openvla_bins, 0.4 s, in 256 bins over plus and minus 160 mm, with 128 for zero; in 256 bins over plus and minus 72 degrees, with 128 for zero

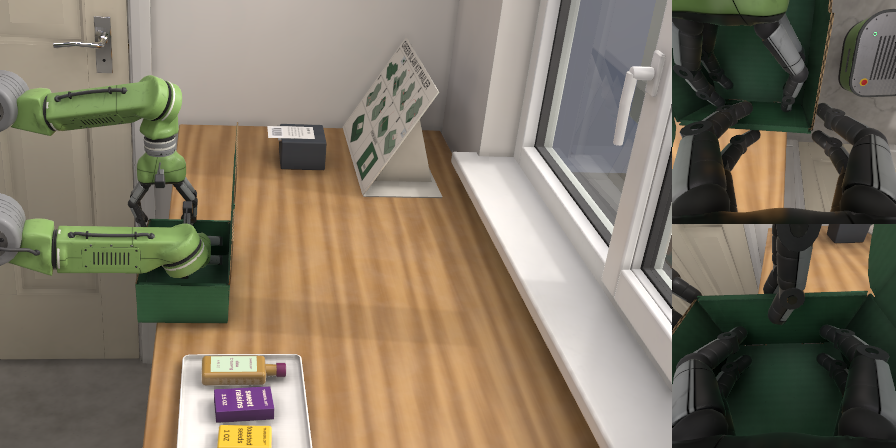R -292 51 1845, -10 2 99, 99 2 10, 81, tips 20 -49 147, 18 48 148, -18 48 147, -18 -49 146. L -338 -7 1835, -2 88 47, -99 3 -10, 70, tips 18 43 147, 18 -43 146, -18 -37 147, -18 43 146. Base. Camera 954, 7 -88 -47

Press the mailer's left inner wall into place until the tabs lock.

128 128 128 128 128 128 160 128 128 128 128 128 127 128 128 128 128 128 128 153 106 138 128 128 134 139 128 128 128 128 128 128 128 124 129 128 128 128 128 128 128
